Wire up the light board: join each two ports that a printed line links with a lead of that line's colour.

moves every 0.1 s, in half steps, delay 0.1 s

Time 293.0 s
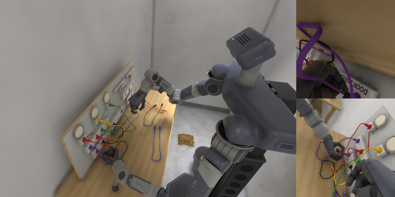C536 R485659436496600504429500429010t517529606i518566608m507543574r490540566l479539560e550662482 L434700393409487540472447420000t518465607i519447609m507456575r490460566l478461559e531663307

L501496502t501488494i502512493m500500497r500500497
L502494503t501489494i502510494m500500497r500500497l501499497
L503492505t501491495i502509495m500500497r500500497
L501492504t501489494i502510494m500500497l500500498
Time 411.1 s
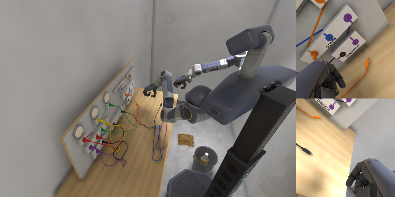C536 R568682541506599513410500543011t517528606i517566607m507544574r490541566l479539559e662603517 L503685510497599487597500475011t518472606i518435607m506456574r490459566l478461560e533666438

L432530511500490500500
L428540511500490500500
L435548508501490502500
L449550507501492502500
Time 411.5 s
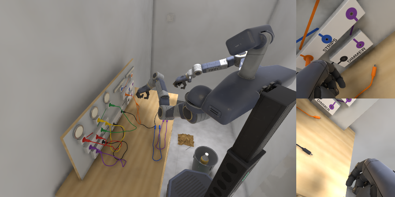C536 R568682541506599512410500543011t517528606i517566607m507544574r490541566l479539559e662603518 L487694513498599486599500484011t518472606i517435607m506456574r490459566l478461560e529662440

L469546504
L484540501
L493530497
L498518497500498500500
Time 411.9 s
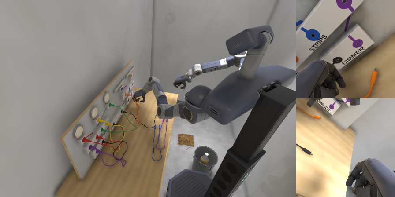C536 R568682541506599512410500543011t517528606i517566607m507544574r490541566l479539559e662603518 L482703514498599486599500485011t518472606i517435607m506456574r490459566l478461560e528661440

L501508497
hold
hold
hold
hold
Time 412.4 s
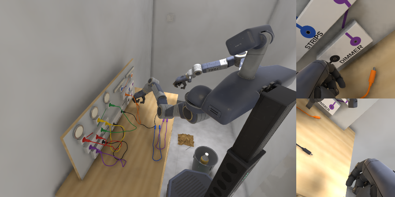C536 R568682541506599512410500543011t517528606i517566607m507544574r490541566l479539559e662603518 L482704514498599486599500486011t518472606i517435607m506456574r490459566l478461560e528661440

L499506496t500499500
L499516496t500497499i501502499l501500499
L499528498503500501500t500498500i500502500l501500500
L499536498t500498499i500502499
L501542497t500495499i500505499m500500497r500500497l500500498
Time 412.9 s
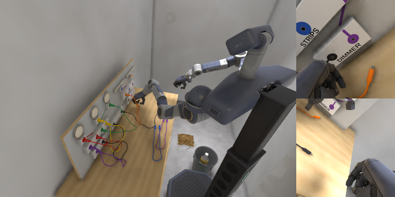C536 R568682541506599512410500543011t517528606i517566607m507544574r490541566l479539559e662603517 L482708514498599486599500486009t518470606i518436607m506456574r490459566l479461559e529662440

L501540497t500499500i500501500m501500500r500501500l500501500
L501534497t500497499i500503499m500500499r500500499l500500499
L501526497t500499501i500503501m500500502r500500502l500500501
L501516497t499497501
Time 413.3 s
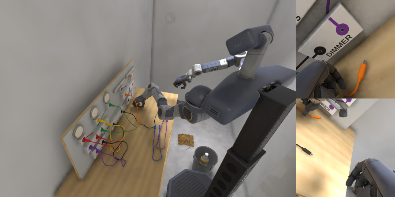C536 R568682541506599512410500543011t517528606i517566607m507544574r490541566l479539559e662603517 L481717514498599487599500486005t518467605i518438607m506457573r490460565l479461559e529662440

L501508497i500504501
L501504497t500497501i501504501
Li500504501
Lt500498500i500504501
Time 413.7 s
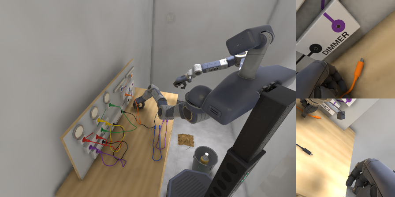C536 R568682541506599513410500543011t517528606i517566607m507544574r490541566l479539559e662603518 L481719514497599487599501486000t517464607i518442607m506457574r490460566l479461559e530662440

Lt500498499i500505500
Lt500497500
Lt500496500i500505500
Li501505500
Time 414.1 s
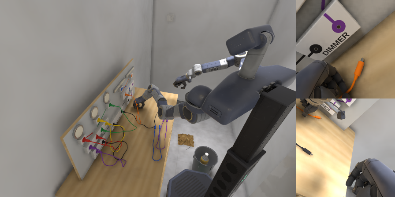C536 R568682541506599513410500543011t517528606i517566607m507544574r490541566l479539559e662603518 L481719514497599487599501486000t517462607i519446608m506457574r490460566l479461559e529662440

Lt500495499i501505499
L504500495t500498498i500502499
L505494497499502498500t501494497i501505497m500500498r500500498l500500499
L508480497t501491495i501508495m500500497r500500497l501500497
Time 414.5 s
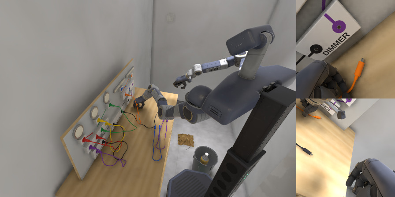C536 R568682541506599513410500543011t517528606i517566607m507544574r490541566l479539559e662603518 L481718514498599487599501486000t517461608i519447609m506457574r490460566l479461559e530662440

L513466498500504500500t501491495m500500497
L524454500500510500500m500500497r500500497l501499497
L534448503500514500500t501495497i501505497m500500497r500500497l501500498
L548446506500518500500t501496498i501504498m500500497l500500498
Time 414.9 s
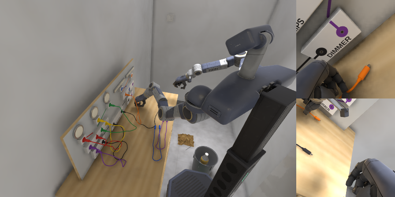C536 R568682541506599512410500543011t517528606i517566607m507544574r490541566l479539559e662603517 L484712515497599487598500482000t518460607i519448608m506457571r490460563l479461556e530664438

L559452508500524500500m500500497r500500497l500500498
L564464512500526500500m500500497
L564476512499524498500r500499498l500499499
L555492508499522498500m500499498l500499499
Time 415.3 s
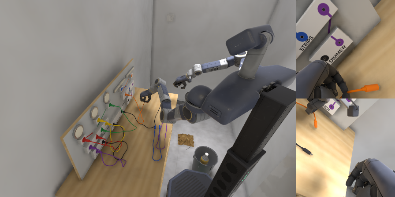C536 R568682541506599512410500543011t517528606i517566607m507544574r490541566l479539559e662603518 L498702517495599488593501464000t518461607i519447608m506456566r490460559l479460554e534668436

L542508500500520500500
L526526492500516500500r499499499
L510536486500510500500
L497542478502506499500
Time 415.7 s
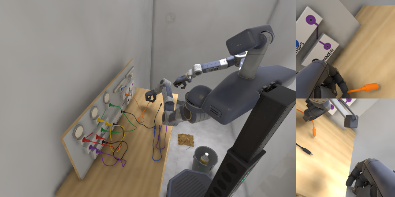C536 R568682541506599512410500543011t517528606i517566607m507544574r490541566l479539559e662603518 L506705518493599488587500452000t518461607i519447608m506455565r490459558l479459553e536672432

L489542474
L487538470
L484534470500500500500
L486528473
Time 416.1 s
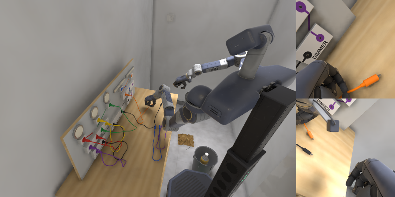C536 R568682541506599512410500543011t517528606i517566607m507544574r490541566l479539559e662603518 L504713513493599489587500450000t518461607i519447608m506455565r490458558l478459553e536675427

L488520476
L493512483
L495508489
hold
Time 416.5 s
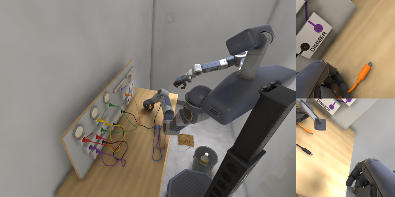C536 R568682541506599512410500543011t517528606i517566607m507544574r490541566l479539559e662603518 L502718508493599489586500450000t518461607i519447608m506455565r490458558l478459553e537678422

hold
hold
hold
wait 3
L499498498498500501500t500497498i500502498m500500501r500500501
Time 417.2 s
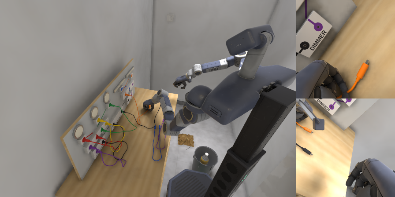C536 R568682541506599512410500543011t517528606i517566607m507544574r490541566l479539559e662603518 L502718508493599489587500450000t518461607i519447608m506455565r490458558l478459553e537678422

Lt500504499i499495499m500501504r500500502l501501502
Lt499511500i498487500m500502505r500501507l501501506
L501498497t499513500i498485500m500501508r500501506
L501496497t500511500l500501504
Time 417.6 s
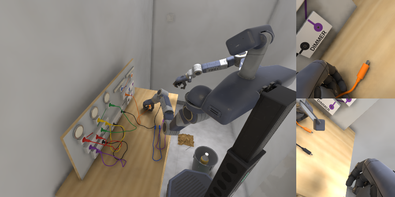C536 R568682541506599512410500543011t517528606i517566607m507544574r490541566l479539559e662603518 L501718508493599488587500450008t517470607i518436608m506457570r490460564l479460558e536678423

L501494497t500505500r500500502l500500502
L501492497l500500501
L501490497t500497500i500503500
L501486497t500497499i500503499
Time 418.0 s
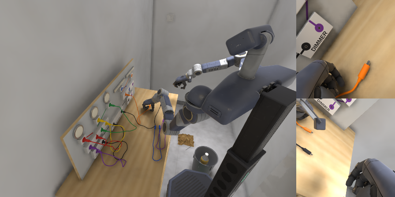C536 R568682541506599512410500543011t517528606i517566607m507544574r490541566l479539559e662603518 L501717508493599488587500450015t517474607i517432608m506457574r490460566l479461560e536678423

L499480498t500497500i500503500
L499466498t500498499i500502499
L501454497t500499500i500501500
L501446497t500499499i500503499
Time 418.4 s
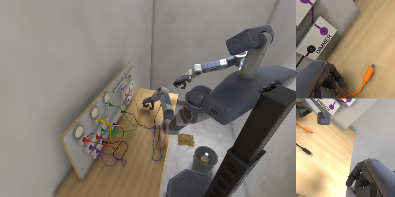C536 R568682541506599512410500543011t517528606i517566607m507544574r490541566l479539559e662603518 L501710508493599488587500450010t517471606i518435607m506457574r490459566l479461560e536677424

L501448497t500501500i500500501e486488515
L499460498
L499474498
L501486497i500499500
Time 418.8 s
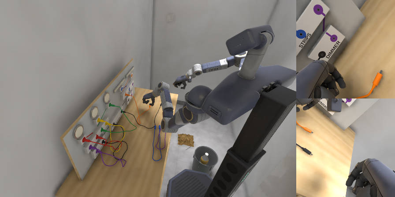C536 R568682541506599512410500543011t517528606i517566607m507544574r490541566l479539559e662603518 L501701508493599488587500450011t517472606i518435608m506457574r490459566l479461560e534675426

hold
hold
hold
L499494498497504502500
L496488498493510505500
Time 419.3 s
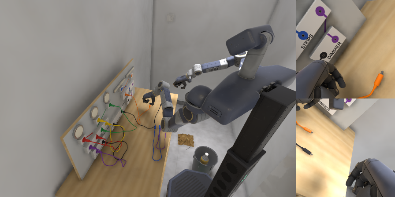C536 R568682541506599512410500543011t517528606i517566607m507544574r490541566l479539559e662603518 L501701508492599488586500450011t517472606i518434608m506457574r490459566l479461560e534675426

L494480499487516509500
L492472498482522513500
L490462500477530519500
L489456498474536523500
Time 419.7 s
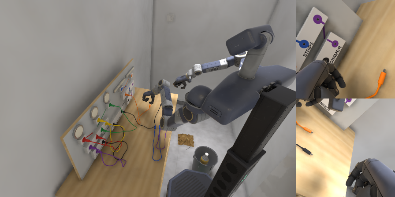C536 R568682541506599512410500543011t517528606i517566607m507544574r490541566l479539559e662603518 L500696508482596478578500438011t517472606i518434608m506457574r490459566l479461560e531673429

L488452496473540528500
R498498497 L488452496475542530500
R489500495500498500500 L488452496477542533500
R477502492500496500500 L487454495481542535500
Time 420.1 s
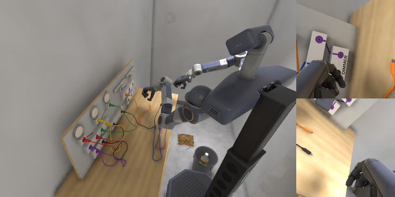C536 R567682541506599512409500542011t517528606i517566607m507544574r490541566l479539559e662604518 L496685508455584470556500417011t517472606i518434608m506457574r490459566l479461560e528671429

R458506485500494500500 L488456494482542537500
R440510481500490500500 L487454492485542537500
R420514475500486500500e424520514 L486454490487540538500
R403514472502484499500e408518511 L484454491491540540500
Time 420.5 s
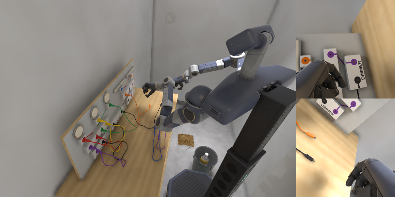C536 R559683539505599512407500538011t517528606i517566607m507544574r490541566l479539559e655606520 L493676507428566477531501405011t517472606i518434608m506457574r490459566l479461560e525673424

R392516468503482501500e401526505 L483456490494542541500
R391518466501482502500e401532498 L485456489499542540500
R391518466501482502500e399532492 L485454489501542540500
R392518468501482502500e401536481 L483456490504542541500
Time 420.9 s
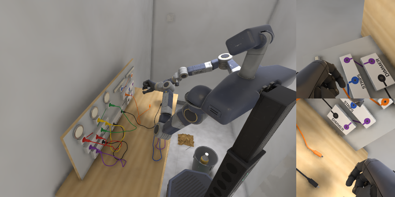C536 R537687533504599513403500526011t517528606i517566607m507544574r490541566l479539559e635611521 L488665507408540501500501400011t517472606i518434608m506457574r490459566l479461560e523677412

R399522470500484500500e404540474 L480456489506542540500e500518427
R410526475500484500500e412542468 L480456489510542539500e499512428
R427534480501488502500e431544468 L482456491513540537500
R448540485501492502500e447542469 L483456493517538535500
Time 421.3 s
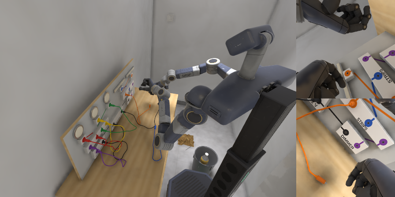C536 R512693526502599514401501512011t517528606i517566607m507544574r490541566l479539559e610621513 L484653506407507535465500406011t517472606i518434608m506457574r490459566l479461560e524682393

R470540489501494502500e461536476 L485460493516534530500
R485536496 L485470493514528524500
R496528498 L491480494510520518500
R502518499 L495486496507512510500
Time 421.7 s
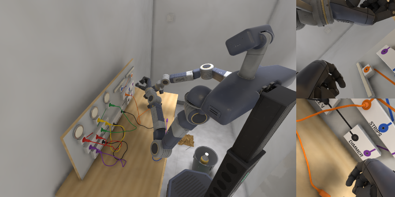C536 R506701524502599514400500508011t517528606i517566607m507544574r490541566l479539559e605626510 L481646505417486554445500416011t517472606i518434608m506457574r490459566l479461560e518679384

R503506501
L502496499
hold
hold
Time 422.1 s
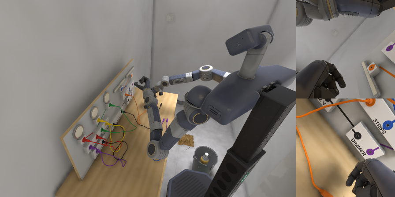C536 R505704524501599514400500508011t517528606i517566607m507544574r490541566l479539559e605628509 L480644505421481558441500419011t517472606i518434608m506457574r490459566l479461560e514676381

R503500498
hold
R506498498 L504498499
R507498500 L507498500
hold
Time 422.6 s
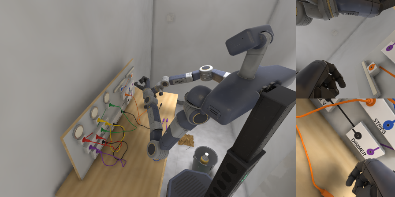C536 R505704524501599514400500508011t517528606i517566607m507544574r490541566l479539559e605628509 L480644505421481558441500419011t517472606i518434608m506457574r490459566l479461560e514676382

hold
L502498499
hold
R503502498
R503510501
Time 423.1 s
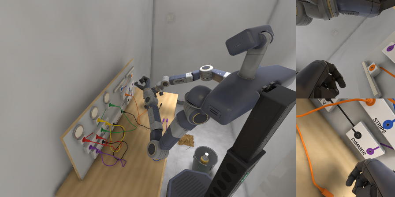C536 R506704525501599514400500508011t517528606i517566607m507544574r490541566l479539559e605628509 L480644505421481558441501419011t517472606i518434608m506457574r490459566l479461560e514676382

R503520501
R503530501
R504538502
R503542501
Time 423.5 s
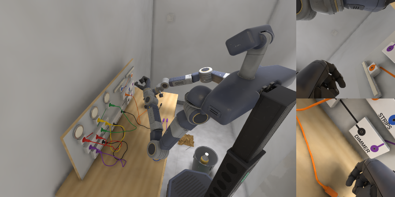C536 R506711525501599514400500508011t517528606i517566607m507544574r490541566l479539559e604633507 L480644505421481558441500419011t517472606i518434608m506457574r490459566l479461560e514676382

R503538498
R503530498
R503520498t500505500i500496501
R503512501
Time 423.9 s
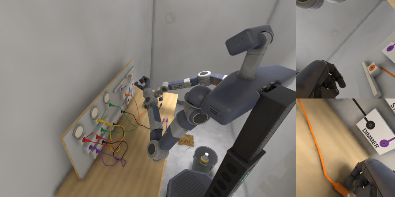C536 R506718525501599514400500508010t517529606i517565608m507544574r490541566l479539559e603638505 L480644505421481558441500419011t517472606i518434608m506457574r490459566l479461560e514676382

R503506498i500495500
Ri500495500
Rt500501500i500495500
R504502499t500502500i500496501
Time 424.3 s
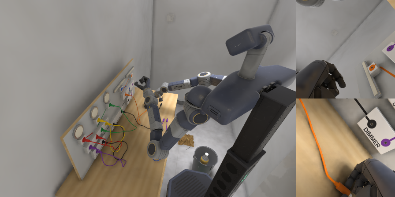C536 R506719525501599514400500508003t517533606i518560607m507544574r490541566l479539559e603639504 L480644505421481558441500419011t517472606i518434608m506457574r490459566l479461560e514676382

Rt500503500i500498501
Rt501502498i501498499r500500499
R506500498t501506496i501494496m500500497r500500497l500500498e497496499
R506492498t501509494i502491494l501500497e498492504
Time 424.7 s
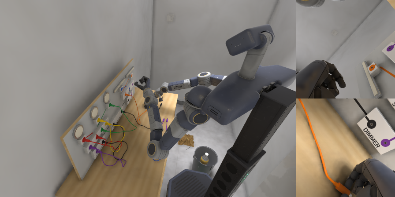C536 R506719525501599514400500508002t518534606i519558607m507544574r490541566l479539559e603639504 L480644505421481558441501419011t517472606i518434608m506457574r490459566l479461560e514676382

R503476498500498500500t501508496m500500497r500500497e503486508
R504460495498494501500t501509496i502490496m500500497r500500497l501501497e507480514
R505440489497488499500t501507498i501492497m500500497r500500497 L509496496
R506424484497480499500t500504499i500495498m500500497r500500497l500500498 L518496495500504500500
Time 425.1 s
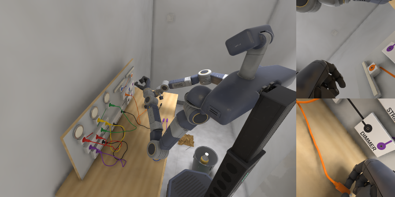C536 R506711524501599513400500503000t518535605i519557607m507544569r490541561l479540555e605633508 L481644505421481558441501419011t517472606i518434608m506457574r490459566l479461560e514677382

R504408478496472501500t500503499i500496498m500500497r500500497l500500498 L534494493500506500500
R505398472494464499500t500504498i501495497m500500497l500500498 L551492489498508501500
R506394469494458499500t501506497i501494496m500500497r500501497l500501498e505466511 L570490485498512501500
R506394467494456499500t501507497i501493496m500500497e499464506 L588488483501518502500
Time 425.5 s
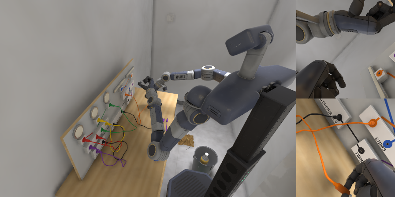C536 R507690519498599510402500478001t517535606i519557607m507544565r490541558l479540553e609626512 L491642503425481563436500423011t517472606i518434608m506457574r490459566l479461560e515677379

R504404468493460497500t501508496i502492496m500501498l500501499e486468497 L598490483500520500500
R503422473493466497500t501509496i502491495r500501499l500501499e483474493 L596494484500520500500
R502442479494474499500 L581510490500520500500
R504462488497484499500t501506497i501494496r499501499l500501499 L557528497500520500500
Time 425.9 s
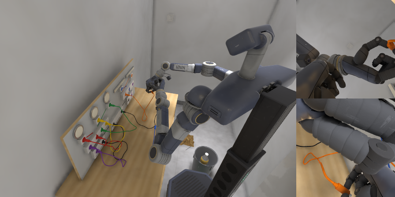C536 R507674513497600506411500455001t518535606i519557607m507545563r490542557l478541551e607621512 L510641501434481572426500432011t517472606i518434608m506457574r490459566l479461560e516677375

R503478493499492498500t500503499i500496498m500500499r499501499 L529548507500520500500
R502490496499496498500 L505566514500520500500
L489570515500518500500
L480566514500514500500
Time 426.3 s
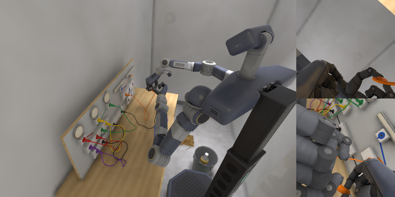C536 R507670512497600504413500450001t517534606i519557608m507545562r490543556l478542551e605619511 L514655504446481582416500445011t517472606i518434608m506457574r490459566l479461560e513674371

L484552511498512501500
L489534508498508501500
L495518503500504500500
L501506502
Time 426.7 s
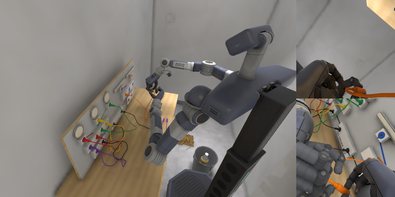C536 R507670512497600504413500450001t517534606i519557608m507545562r490543556l478542551e605619511 L511663506451481585413500450011t517472606i518434608m506457574r490459566l479461560e510671371

hold
hold
hold
hold
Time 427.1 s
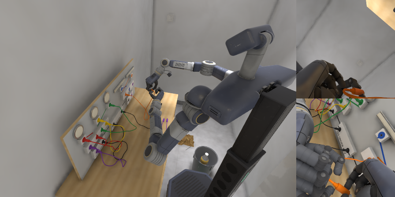C536 R507670512497600504413500450001t517534606i519557608m507545562r490543556l478542551e605619511 L511664506451481585413500451011t517472606i518434608m506457574r490459566l479461560e510672372

hold
R503498501
hold
hold
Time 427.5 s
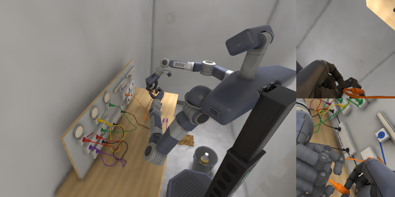C536 R507670512497600504413500450001t517534606i519557608m507545562r490543556l478542551e605619511 L511664506451481585413500450011t517472606i518434608m506457574r490459566l479461560e510672372

hold
L503502501
L501506502
L501508504
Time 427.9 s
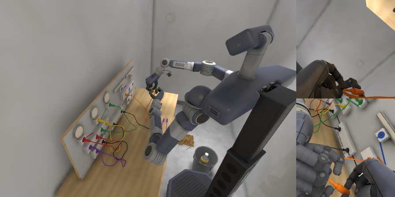C536 R507670512497600504413500450001t517534606i519557608m507545562r490543556l478542551e605619511 L511664506451481585413500450011t517472606i518434608m506457574r490459566l479461560e510672372

L501508504t500496501i500504500
L502506503i500505500
L503504501i501505500
L503502501t501497500i501505500
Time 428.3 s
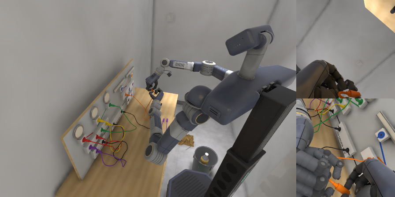C536 R507670512497600504413500450001t517534606i519557608m507545562r490543556l478542551e605619511 L511666507451481585413500450006t517468607i518438608m506457574r490459566l479461560e511672373

Li501505500
Li500505500
Lt500498500i500505500
Lt499497500i500505500
